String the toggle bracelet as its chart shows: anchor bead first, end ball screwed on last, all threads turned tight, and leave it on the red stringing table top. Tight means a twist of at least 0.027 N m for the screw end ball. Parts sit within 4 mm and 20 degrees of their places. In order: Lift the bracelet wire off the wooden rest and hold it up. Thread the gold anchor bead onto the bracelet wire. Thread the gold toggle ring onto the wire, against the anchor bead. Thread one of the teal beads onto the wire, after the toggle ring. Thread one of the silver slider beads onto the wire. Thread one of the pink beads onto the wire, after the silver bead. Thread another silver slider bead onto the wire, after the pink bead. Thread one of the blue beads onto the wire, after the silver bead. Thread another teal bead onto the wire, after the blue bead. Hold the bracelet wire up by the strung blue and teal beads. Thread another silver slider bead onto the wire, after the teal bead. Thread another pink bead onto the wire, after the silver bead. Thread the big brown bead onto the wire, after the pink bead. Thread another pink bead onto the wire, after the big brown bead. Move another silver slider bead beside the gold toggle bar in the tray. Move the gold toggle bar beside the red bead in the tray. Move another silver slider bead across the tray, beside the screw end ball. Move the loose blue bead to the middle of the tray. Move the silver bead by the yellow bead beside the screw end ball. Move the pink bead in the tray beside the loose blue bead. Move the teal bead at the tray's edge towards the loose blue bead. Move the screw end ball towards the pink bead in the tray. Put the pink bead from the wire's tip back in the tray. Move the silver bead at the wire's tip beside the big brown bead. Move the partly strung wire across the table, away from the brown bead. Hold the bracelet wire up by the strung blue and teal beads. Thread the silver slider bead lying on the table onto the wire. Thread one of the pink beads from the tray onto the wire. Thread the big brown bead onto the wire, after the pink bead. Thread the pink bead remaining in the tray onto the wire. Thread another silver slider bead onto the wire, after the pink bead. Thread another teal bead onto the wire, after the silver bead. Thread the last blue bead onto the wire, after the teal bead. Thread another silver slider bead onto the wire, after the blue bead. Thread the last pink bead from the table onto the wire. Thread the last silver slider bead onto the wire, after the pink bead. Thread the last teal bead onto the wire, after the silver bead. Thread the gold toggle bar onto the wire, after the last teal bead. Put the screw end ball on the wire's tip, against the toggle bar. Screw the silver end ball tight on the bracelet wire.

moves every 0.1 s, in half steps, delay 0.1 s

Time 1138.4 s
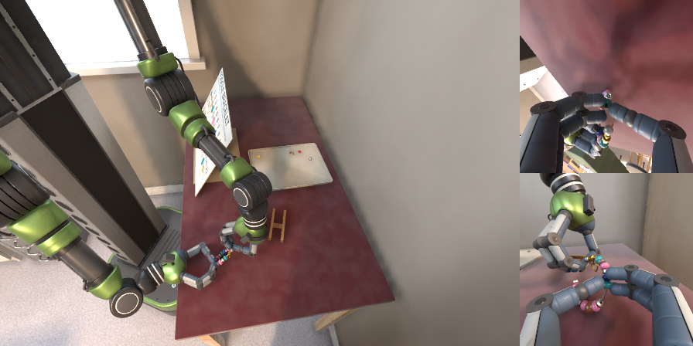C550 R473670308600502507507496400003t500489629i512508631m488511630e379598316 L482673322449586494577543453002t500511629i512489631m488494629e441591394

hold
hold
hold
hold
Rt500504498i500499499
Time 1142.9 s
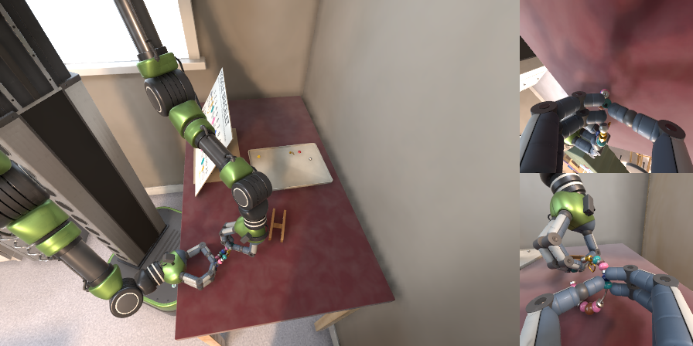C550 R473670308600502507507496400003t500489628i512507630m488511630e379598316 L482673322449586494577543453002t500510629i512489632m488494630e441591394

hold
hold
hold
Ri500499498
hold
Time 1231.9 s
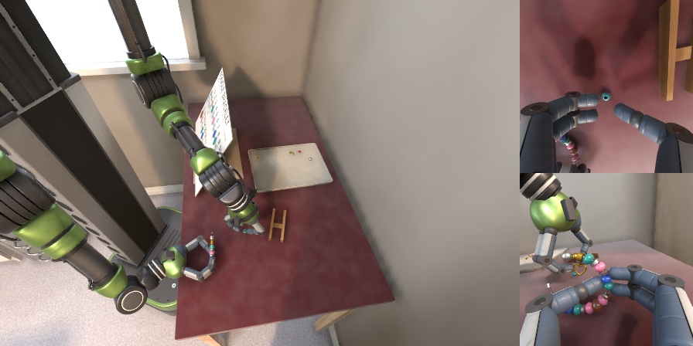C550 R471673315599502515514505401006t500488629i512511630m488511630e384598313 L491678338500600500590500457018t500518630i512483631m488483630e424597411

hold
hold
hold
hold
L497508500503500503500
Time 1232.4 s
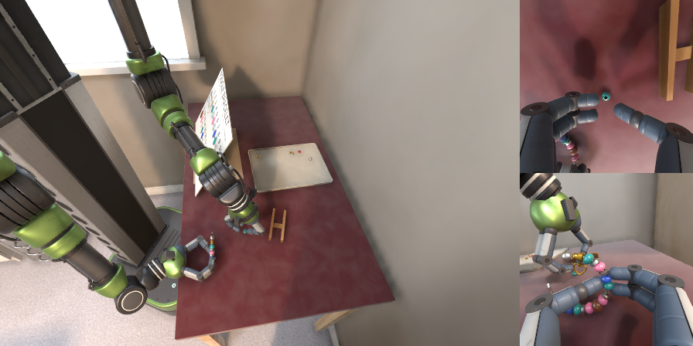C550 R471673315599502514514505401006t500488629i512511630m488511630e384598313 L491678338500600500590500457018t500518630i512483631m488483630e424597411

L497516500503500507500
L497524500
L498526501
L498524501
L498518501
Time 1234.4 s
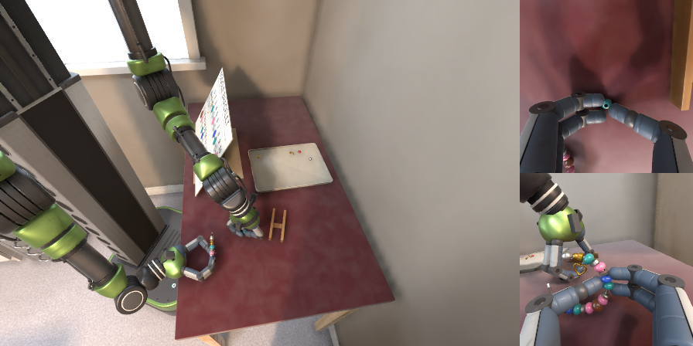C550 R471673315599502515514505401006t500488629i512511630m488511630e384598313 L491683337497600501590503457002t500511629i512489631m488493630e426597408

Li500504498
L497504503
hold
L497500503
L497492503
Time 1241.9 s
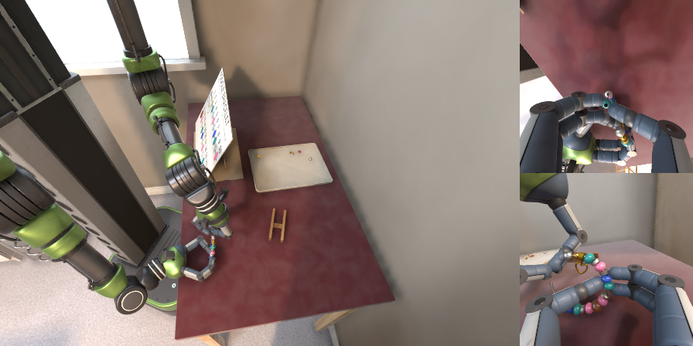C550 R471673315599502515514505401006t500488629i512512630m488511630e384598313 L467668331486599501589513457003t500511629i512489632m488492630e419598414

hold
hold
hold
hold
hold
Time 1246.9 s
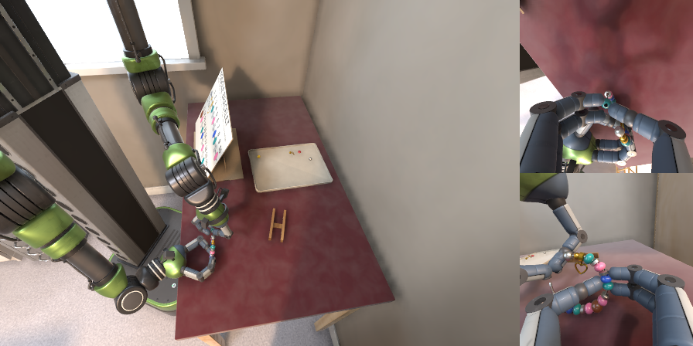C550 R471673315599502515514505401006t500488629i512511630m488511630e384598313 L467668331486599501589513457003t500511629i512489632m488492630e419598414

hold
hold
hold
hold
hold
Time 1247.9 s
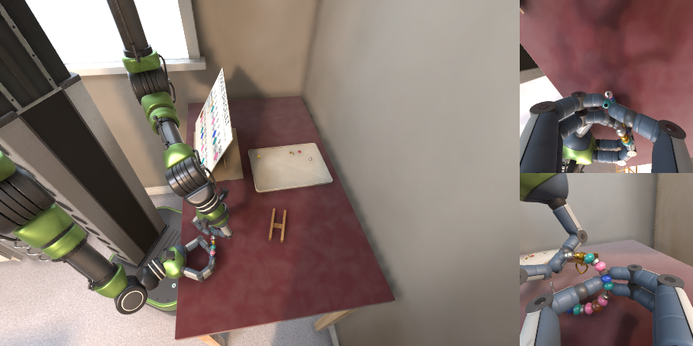C550 R471673315599502515514505401006t500488629i512511630m488511630e384598313 L467668331486599501589513457003t500511629i512489632m488492630e419598414

hold
hold
hold
hold
hold
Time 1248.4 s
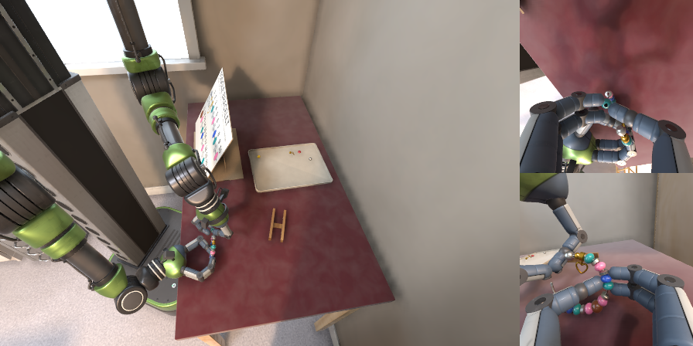C550 R471673315599502515514505401006t500488629i512511631m488511630e384598313 L467668331486599501589513457003t500511629i512489632m488492630e419598414

hold
hold
hold
hold
hold
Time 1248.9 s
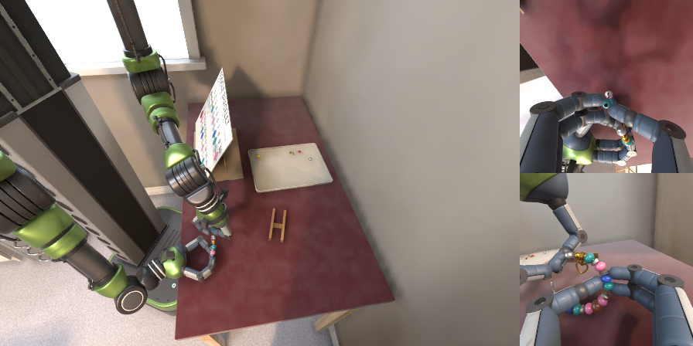C550 R471673315599502515514505401006t500488629i512511631m488511630e384598313 L467668331486599501589513457003t500511629i512489632m488492630e419598414

hold
hold
hold
hold
hold
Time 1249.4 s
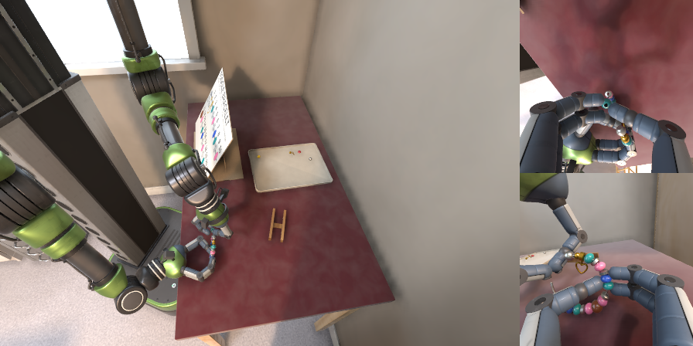C550 R471673315599502515514505401006t500488629i512511631m488511630e384598313 L467668331486599501589513457003t500511629i512489632m488492630e419598414

hold
hold
hold
hold
hold
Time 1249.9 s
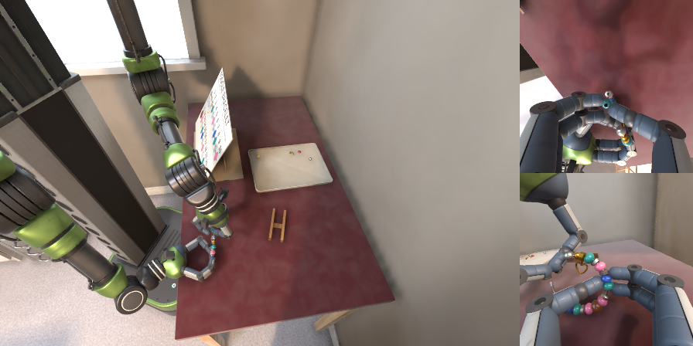C550 R471673315599502515514505401006t500488629i512511631m488511630e384598313 L467668331486599501589513457003t500511629i512489632m488492630e419598414

hold
hold
hold
hold
hold
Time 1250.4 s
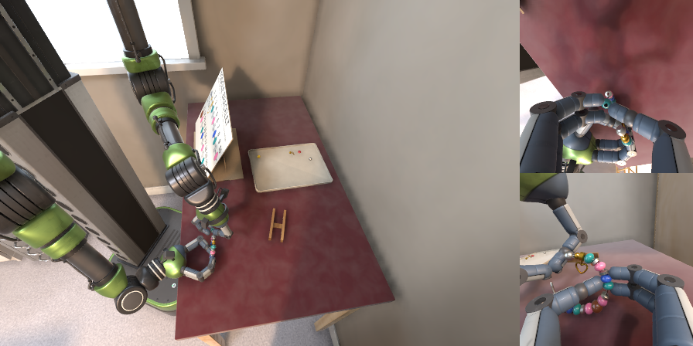C550 R471673315599502515514505401006t500488629i512511631m488511630e384598313 L467668331486599501589513457003t500511629i512489632m488492630e419598414

hold
hold
hold
hold
hold
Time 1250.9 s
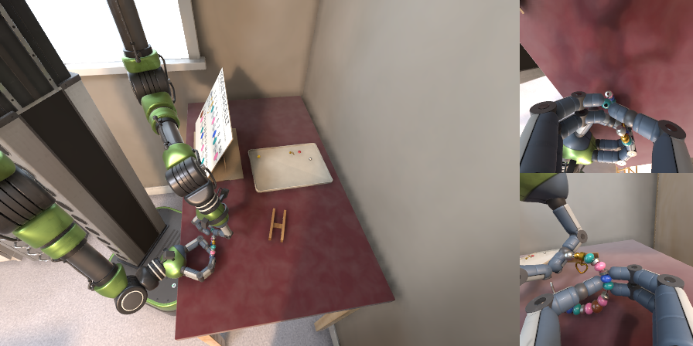C550 R471673315599502515514505401006t500488629i512511631m488511630e384598313 L467668331486599501589513457003t500511629i512489632m488492630e419598414

hold
hold
hold
hold
hold
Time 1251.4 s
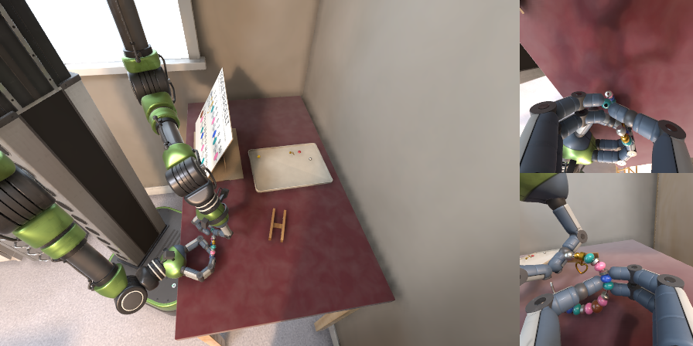C550 R471673315599502515514505401006t500488629i512511631m488511630e384598313 L467668331486599501589513457003t500511629i512489632m488492630e419598414

hold
hold
hold
hold
hold
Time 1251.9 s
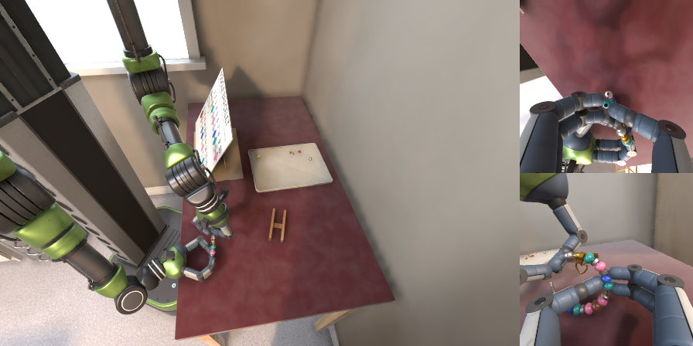C550 R471673315599502515514505401006t500488629i512511631m488511630e384598313 L467668331486599501589513457003t500511629i512489632m488492630e419598414

hold
hold
hold
hold
hold
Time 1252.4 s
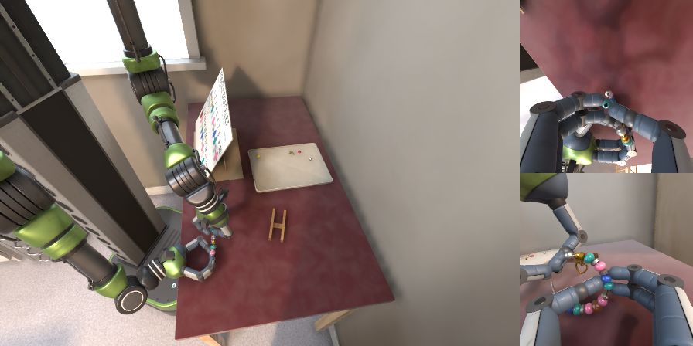C550 R471673315599502515514505401006t500488629i512511631m488511630e384598313 L467668331486599501589513457003t500511629i512489632m488492630e419598414

hold
hold
hold
hold
hold
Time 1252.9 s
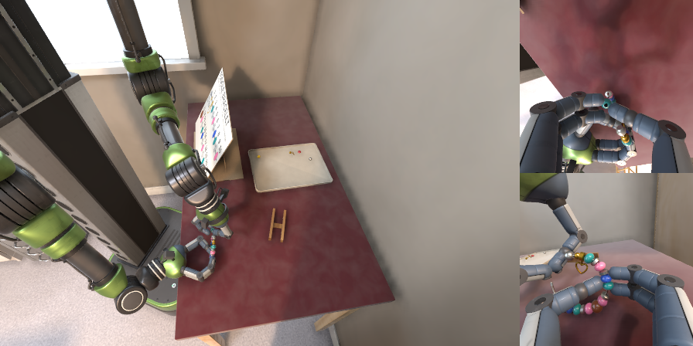C550 R471673315599502515514505401006t500488629i512511631m488511630e384598313 L467668331486599501589513457003t500511629i512489632m488492630e419598414

hold
hold
hold
hold
hold
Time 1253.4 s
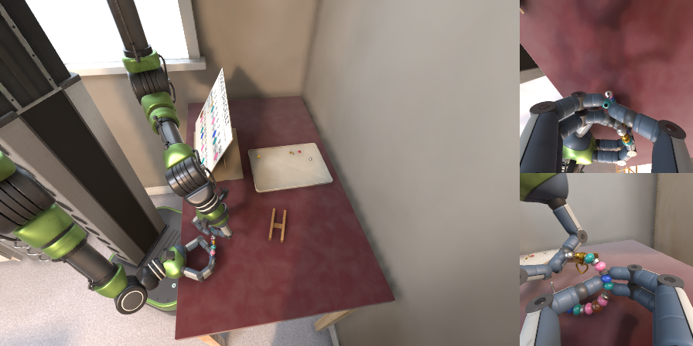C550 R471673315599502515514505401006t500488629i512511631m488511630e384598313 L467668331486599501589513457003t500511629i512489632m488492630e419598414

hold
hold
hold
hold
hold
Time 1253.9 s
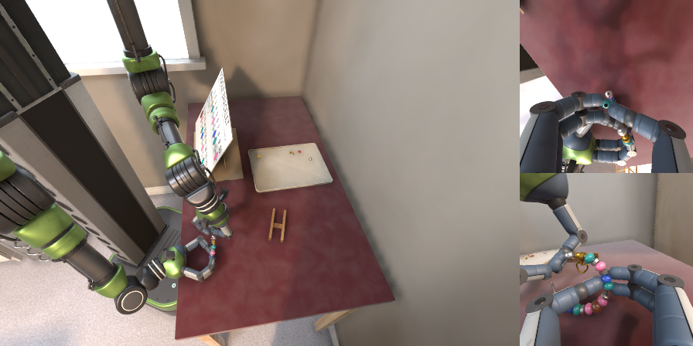C550 R471673315599502515514505401006t500488629i512511631m488511630e384598313 L467668331486599501589513457003t500511629i512489632m488492630e419598414

hold
hold
hold
hold
hold
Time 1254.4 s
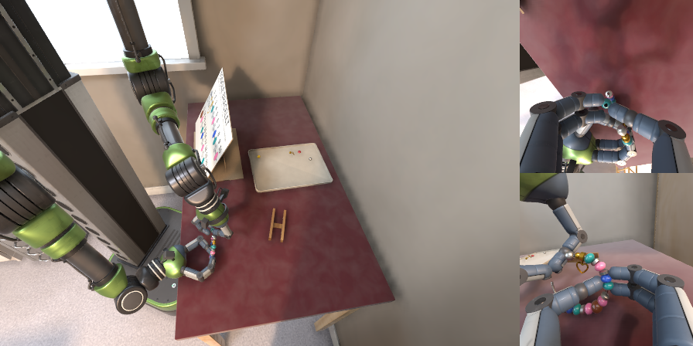C550 R471673315599502515514505401006t500488629i512511631m488511630e384598313 L467668331486599501589513457003t500511629i512489632m488492630e419598414

hold
hold
hold
hold
hold
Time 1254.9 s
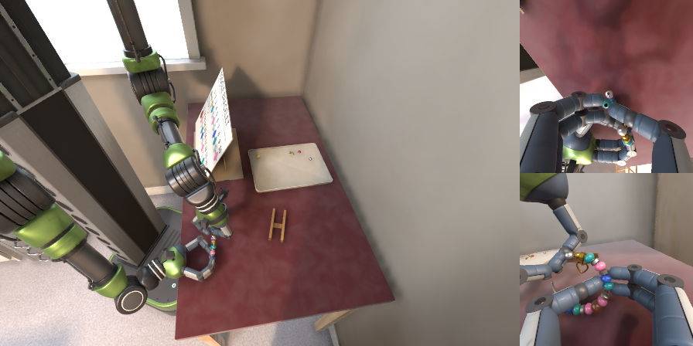C550 R471673315599502515514505401006t500488629i512511631m488511630e384598313 L467668331486599501589513457003t500511629i512489632m488492630e419598414

hold
hold
hold
hold
hold
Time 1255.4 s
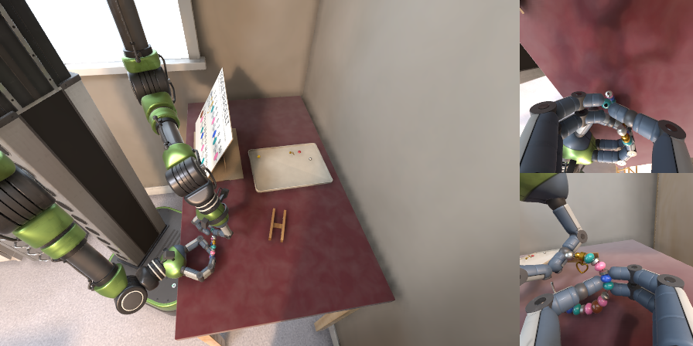C550 R471673315599502515514505401006t500488629i512511631m488511630e384598313 L467668331486599501589513457003t500511629i512489632m488492630e419598414

hold
hold
L500500500500502500500
L504506502497510503500
L510514502494518505500
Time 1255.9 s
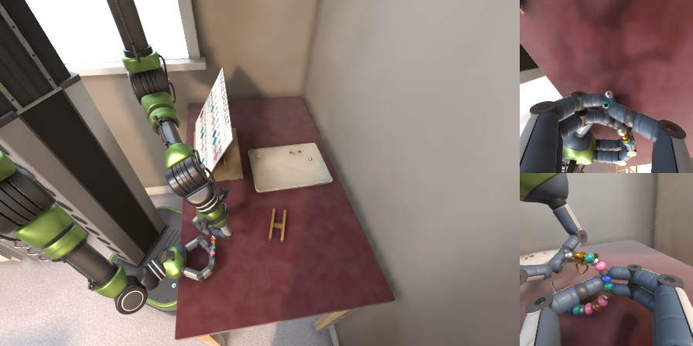C550 R471673315599502515514505401006t500488629i512511631m488511630e384598313 L467668331486599501589513457003t500511629i512489632m488492630e419598414

L510516502494518505500
L506514501
L500510500
L498508501
L497506503
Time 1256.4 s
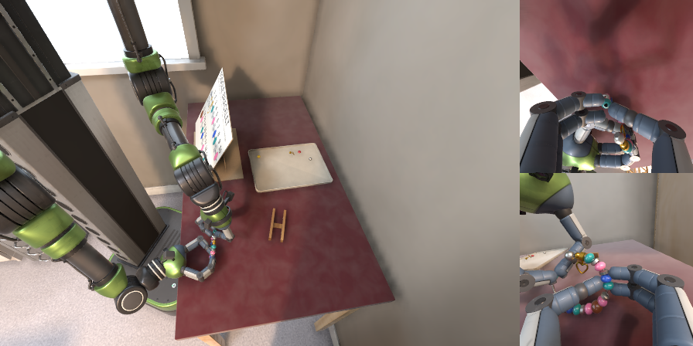C550 R471673315599502515514505401006t500488629i512511631m488511630e384598313 L468671331484599500585514449003t500511629i512489632m488492630e420598414

L497506503
hold
hold
hold
hold
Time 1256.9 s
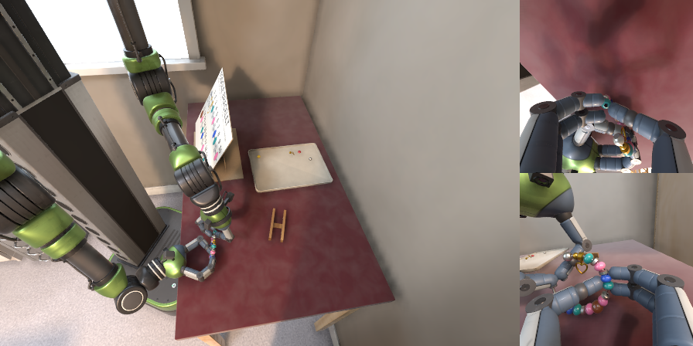C550 R471673315599502515514505401006t500488629i512512631m488511630e384598313 L468672331484599500585514449003t500511629i512489631m488492630e420598414

hold
hold
hold
hold
hold
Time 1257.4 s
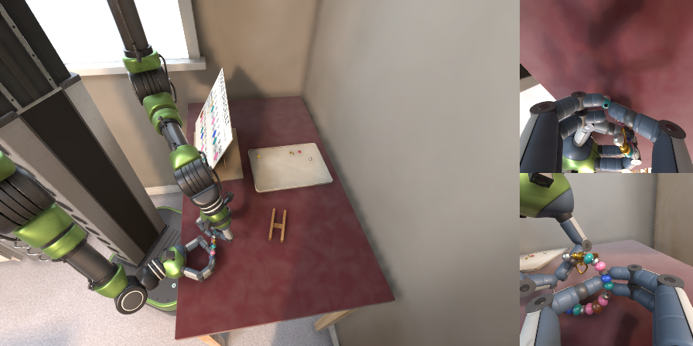C550 R471673315599502514514505401006t500488629i512512631m488511630e384598313 L468672331484599500585514449003t500511629i512489631m488492630e420598414

hold
hold
hold
hold
hold
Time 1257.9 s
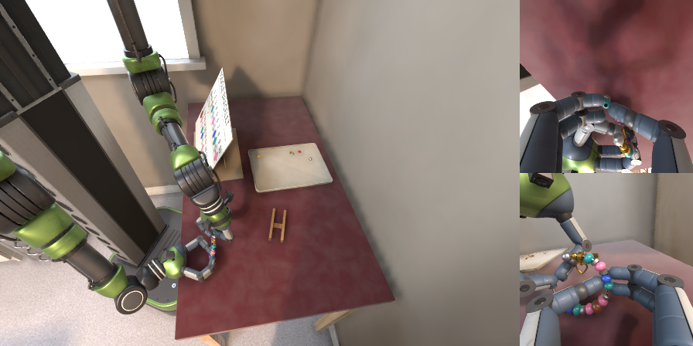C550 R471673315599502514514505401006t500488629i512512631m488511630e384598313 L468672331484599500585514449003t500511629i512489631m488492630e420598414

hold
hold
hold
hold
hold
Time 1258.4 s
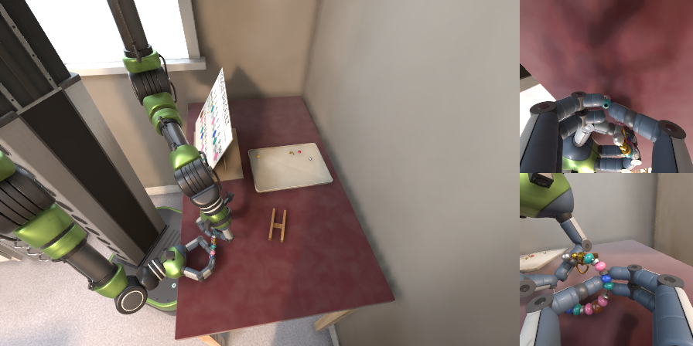C550 R471673315599502515514505401006t500488629i512512631m488511630e384598313 L468672331484599500585514449003t500511629i512489631m488492630e420598414

L500494500
L500490500
L498482501
L496480501
L494482502
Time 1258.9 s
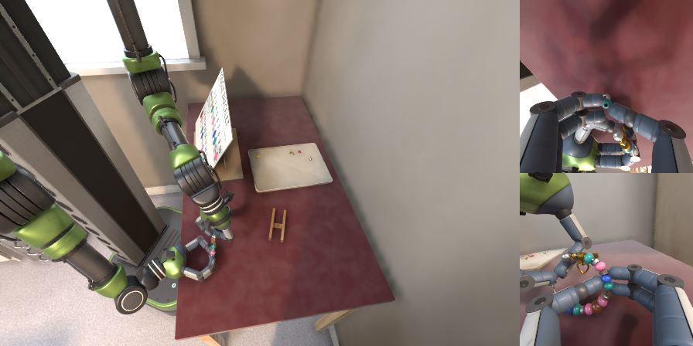C550 R471673315599502515514505401006t500488629i512512631m488511630e384598313 L468671331484599500585514449003t500511629i512489631m488492630e420598414

L494486502
hold
Rt500504498i500495497m500499501
L497498500
hold
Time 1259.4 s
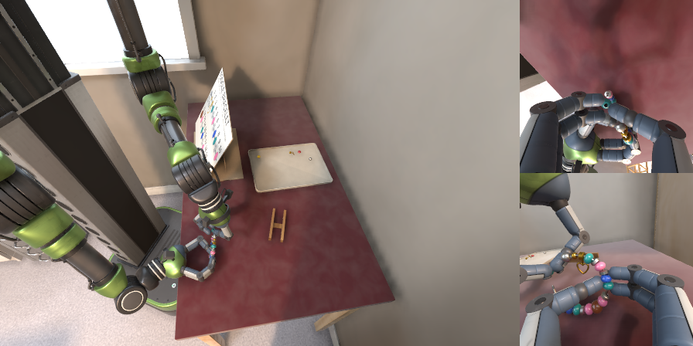C550 R471673315599502514514505401006t500488629i512511630m488511631e384598313 L468669331484599500585514449003t500511629i512489631m488492630e419598415

hold
hold
hold
hold
hold
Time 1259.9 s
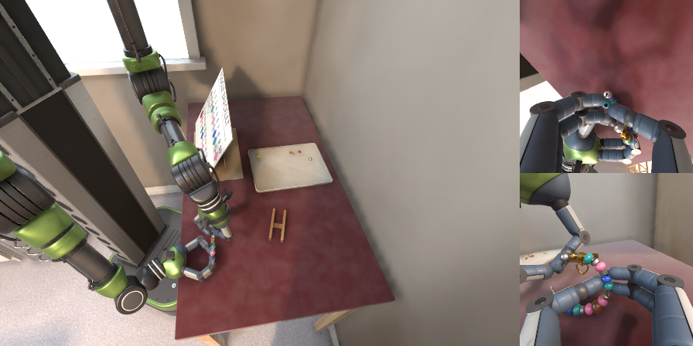C550 R471673315599502514514505401006t500488629i512511630m488511631e384598313 L468669331484599500585514449003t500511629i512489631m488492630e419598415

hold
hold
hold
Rt500503498i500496498m500499499
hold
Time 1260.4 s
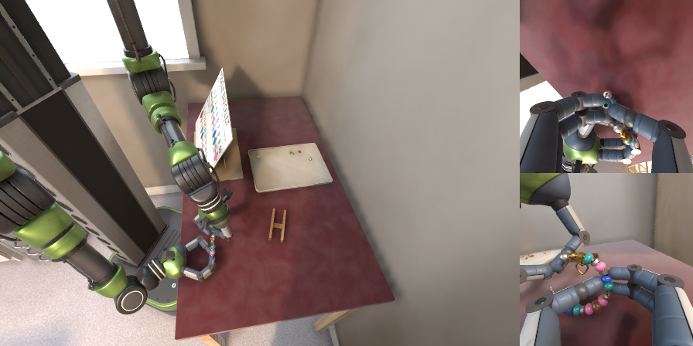C550 R471673315599502514514505401006t500488629i512511630m488511631e384598313 L468669331484599500585514449003t500511629i512489631m488492630e419598415

hold
hold
hold
hold
hold
